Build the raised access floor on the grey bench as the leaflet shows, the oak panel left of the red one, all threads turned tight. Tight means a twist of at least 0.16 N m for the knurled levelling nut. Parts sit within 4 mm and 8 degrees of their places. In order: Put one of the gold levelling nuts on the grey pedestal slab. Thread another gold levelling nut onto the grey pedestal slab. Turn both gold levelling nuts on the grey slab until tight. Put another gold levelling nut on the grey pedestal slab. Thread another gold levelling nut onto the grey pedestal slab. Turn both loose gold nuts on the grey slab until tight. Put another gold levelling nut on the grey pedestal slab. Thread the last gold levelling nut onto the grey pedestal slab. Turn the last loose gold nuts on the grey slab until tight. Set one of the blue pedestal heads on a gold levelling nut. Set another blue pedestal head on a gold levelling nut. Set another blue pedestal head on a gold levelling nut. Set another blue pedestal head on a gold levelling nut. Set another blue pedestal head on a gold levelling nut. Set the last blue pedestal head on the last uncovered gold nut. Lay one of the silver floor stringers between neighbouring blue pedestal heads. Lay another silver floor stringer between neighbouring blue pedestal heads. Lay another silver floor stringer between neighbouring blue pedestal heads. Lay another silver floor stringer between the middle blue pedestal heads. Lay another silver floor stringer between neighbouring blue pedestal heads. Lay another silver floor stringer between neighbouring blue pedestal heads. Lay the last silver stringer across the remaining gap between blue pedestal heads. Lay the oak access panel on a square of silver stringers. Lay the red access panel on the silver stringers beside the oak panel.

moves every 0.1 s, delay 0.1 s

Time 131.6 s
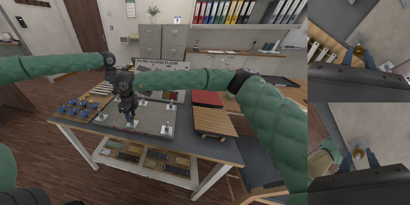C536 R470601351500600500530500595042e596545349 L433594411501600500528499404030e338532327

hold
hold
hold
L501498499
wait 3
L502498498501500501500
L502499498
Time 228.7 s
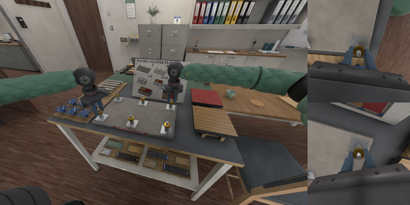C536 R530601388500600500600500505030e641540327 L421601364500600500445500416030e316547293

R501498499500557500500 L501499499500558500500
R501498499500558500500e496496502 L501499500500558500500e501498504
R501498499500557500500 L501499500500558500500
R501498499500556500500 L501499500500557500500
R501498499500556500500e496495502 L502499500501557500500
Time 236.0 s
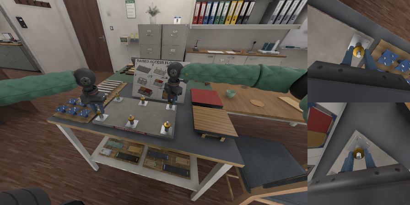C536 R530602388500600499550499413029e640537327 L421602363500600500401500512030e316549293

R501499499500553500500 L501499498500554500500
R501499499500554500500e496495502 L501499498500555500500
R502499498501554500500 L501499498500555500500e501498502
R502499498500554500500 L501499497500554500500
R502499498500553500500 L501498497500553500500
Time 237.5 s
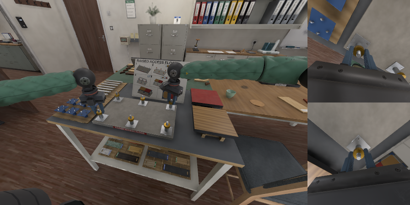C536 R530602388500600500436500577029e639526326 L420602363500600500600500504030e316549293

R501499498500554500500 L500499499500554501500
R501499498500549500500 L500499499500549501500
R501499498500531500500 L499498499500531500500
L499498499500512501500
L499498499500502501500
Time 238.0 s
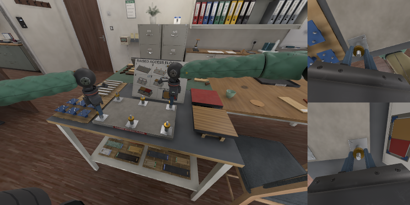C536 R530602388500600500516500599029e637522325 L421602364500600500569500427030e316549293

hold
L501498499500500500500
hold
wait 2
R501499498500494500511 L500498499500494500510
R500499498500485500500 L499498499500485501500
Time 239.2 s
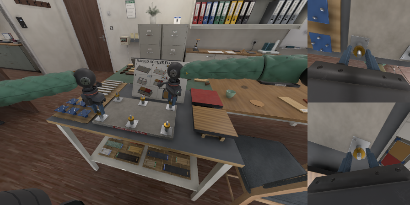C536 R530602388500600500455500589040e639526326 L420602364500600499598500481040e316549293

R500498499500443500500 L500498498500443500500
R500499499500443500500 L500498498500442500500e503497503
R500499499500443500500 L501498499500443501500
R501498499500443500500e498508503 L501498499500444501500
R501498499500442500500 L501499499500442500500
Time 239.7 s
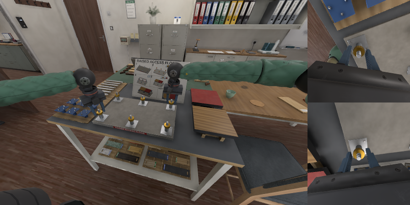C536 R530602388500600500400500507040e639531326 L420602364500600500566500575040e316549293

R501499499500443500500 L501498499500443500500
R500499498500443501500 L501498498500442500500
R501499499500444501500e499509503 L501499499500444500500e503497503
R501498499500442500500 L501498499500443500500
R501498499500442500500 L500498499500443500500
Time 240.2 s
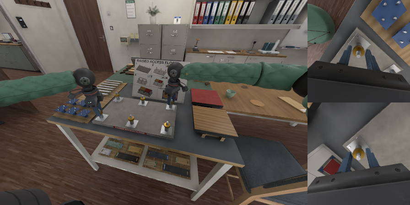C536 R530602388500600500445500417040e640535326 L420602363501600500467500595040e316549293

R500499498500443500500 L500499498500442500500
R501499499500443500500e498509503 L501498499500442501500
R501499499500443500500 L501498499500443501500
R501499499500442500500e497506503 L501498499500443500500
R501499498500443500500 L500499499500443500500e502496503
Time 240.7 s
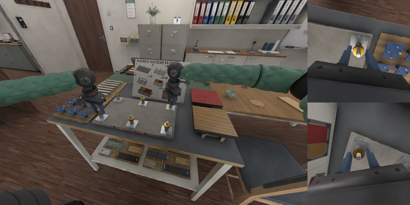C536 R530602388500600500545500411040e640538327 L420602364500600500402500518040e316549293

R500498499500443500500 L500498499500443500500
R501498499500447500500 L501497499501447500500
R501499499500466500500 L501499498500466500500
L501499498500487500500
hold
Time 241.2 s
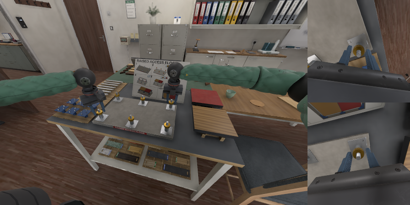C536 R530602388500600500598500483040e641541327 L420602364500600500426500433040e316549293

hold
R500498499500506500480 L500498499500506500480
R500498499500514501500 L501498499500515500500
R501499499500532501500e497499502 L501498500500532500500
R501499498500548500500 L501498499500548500500
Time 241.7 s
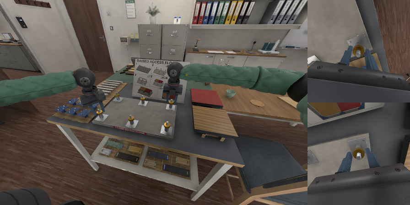C536 R530602388500600500596500473039e641541327 L420602364500600500420500440031e316549293

R501499498500556500500 L500498499500556500500
R501499498500557500500e495497503 L500499499500557500500
R501499498500557500500 L500499499500557500500
R501499498500557500500 L500499499500557500500
R501499498500557500500e496496502 L501499499500556500500e502497505
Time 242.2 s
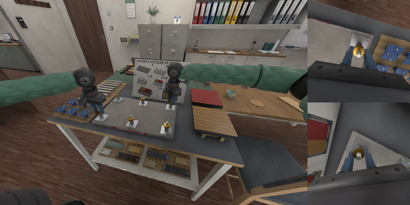C536 R530602388500600500523500403030e640537327 L420602364500600500409500541030e316549293

R501499498500557500500 L501499499500557500500
R501499498500557500500 L501498499500558500500
R501499498500558500500e494494503 L501498499500558500500
R501499498500557500500 L501498499500556500500
R501499498500558500500 L501498499500557500500
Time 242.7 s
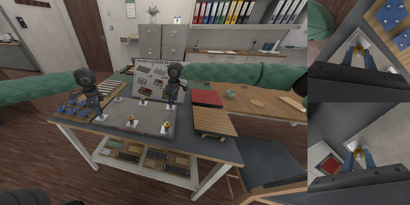C536 R530602388500600500435500424030e640534326 L421602364500600500479500598030e316549293

R501499498500558500500 L501498499500558500500
R501499498500556500500e495494503 L501498499500556500500e503497503
R501499498500557500500 L501499499500557500500
R501499498500557500500 L501499499500557500500
R501499498500557500500e494494503 L501499499500557500500
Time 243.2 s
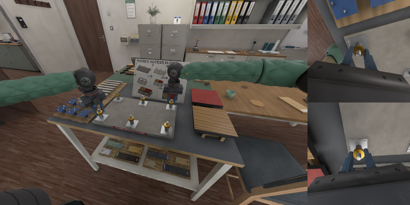C536 R530602388500600500402500519030e639530326 L421602363500600500575500567030e316549293

R501499498500557500500 L501499499500558500500
R501499498500557500500 L501499499500557500500
R501499498500557500500e494492502 L501499499500557500500
R501499498500556500500 L501498499500556500500e503497504
R501499498500553500500 L501498499500554500500
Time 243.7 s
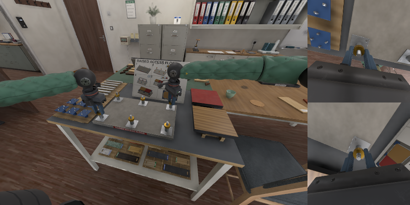C536 R530602388500600500466500594030e638525326 L421602363500600500595500469030e316550293

R501499498500534500500 L501498499500534500500
R501499498500514500500 L501498499500513500500
hold
hold
R501499499500500500500
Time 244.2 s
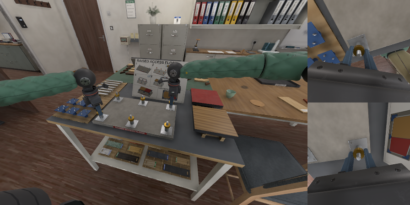C536 R530602388500600500518500598030e638522325 L421602363500600500568500426030e316549293

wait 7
R501499499500499500510 L501498498500499500510
R501499499500494500500 L501498498500494500500
R501499498500485500500 L501498498500486500500
R501498498501468500500 L501498499500469500500
R501498498501453500500 L501499499500453500500
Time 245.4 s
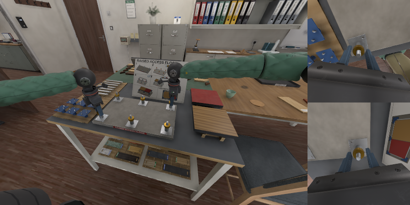C536 R530602388500600500507500600040e638523326 L421602363500600500575500433040e316549293

R500499499500445500500 L501499499500445500500
R500499499500443500500e497512505 L501498499500443500500
R500499499500443500500 L500499499500443500500
R501498499500444500500 L500499499500444500500
R501499499500444500500e498511504 L501498499500444500500e502496504
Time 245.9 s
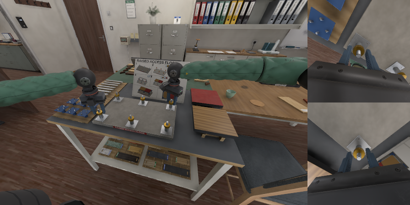C536 R530602388500600500422500562040e639528326 L421602363500600500597500524040e316550293

R501499499500443500500 L501498499500443500500
R500498499500443500500 L501498499500443500500
R500499499500443500500e499511503 L501499498500443500500
R501499499500443500500 L501498499500443501500
R501499499500442501500 L501498499500442500500
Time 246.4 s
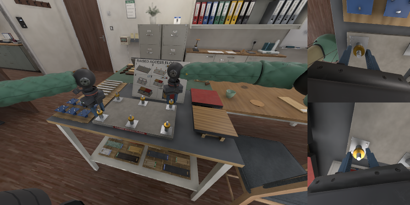C536 R530602388500600500406500465040e640533326 L421602363501600500529500596040e316549293

R501498499500443501500e498509503 L501498499500443500500
R501499498500443500500 L501499499500443500500
R500499498500444500500 L501498499500444500500e502496504
R500499499500443500500 L500498499500443500500
R501498499500444500500 L500498499500444500500
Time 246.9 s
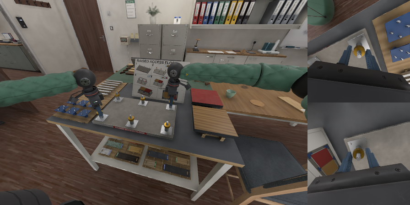C536 R530602388500600500485500401040e640536327 L421602363500600500431500572040e316549293

R501498499500443500500e497507503 L501499499500443500500
R501499499500443500500 L501498499500443500500
R501499499500444500500 L501498499500444500500e502496504
R501499499500443500500 L501498499500443500500
R500498499500446500500 L501498499500446500500
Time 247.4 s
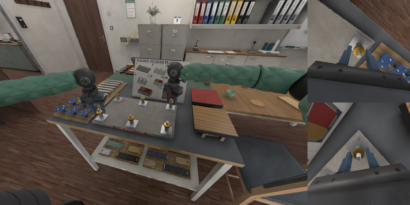C536 R530602388500600500577500437040e641539327 L421602363500600500403500477040e316549293

R501499498500466500500 L500499498500466500500
hold
R501498499500498500500 L501498499500498500500
hold
hold
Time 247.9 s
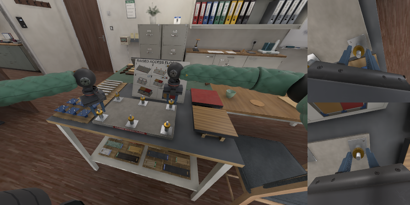C536 R530602388500600500599500483040e641541327 L421602363500600500426500432040e316549293

R500499499500506500480 L501499498500506500480
R500499499500514500500e497498502 L500498498501514500500
R501499499500529500500 L500498499501529500500
R501499499500544500500 L501498499500543500500
R501499499501551500500 L501498499500550500500e502497504
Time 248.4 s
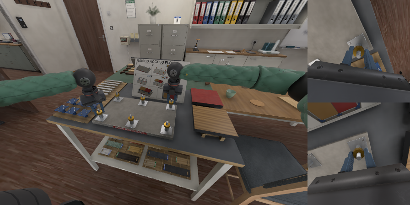C536 R530602388500600499592499462030e640540327 L421602363500600501413500450030e316549293

R501499499501553500500 L501498500500553500500
R501499499500552500500 L501498500500552500500
R501499498500552500500e497498502 L501498499500552500500
R501499498501553500500 L502498499501552500500
R501499498500553500500e496495502 L502498499501553500500
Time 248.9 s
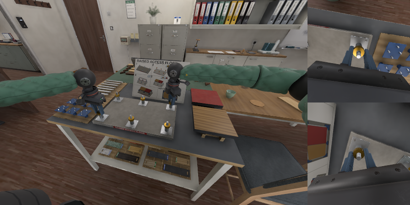C536 R530602388500600500524500403030e640538327 L421602363500600500408500540030e316549293

R501499498500552500500 L502498499500552500500
R501499498501552500500 L502498499500552500500e503498505
R501499498500553500500 L502498499500552500500
R501499498500553500500e495496503 L503498499500553499500
R501499498500553500500 L503498499500553499500
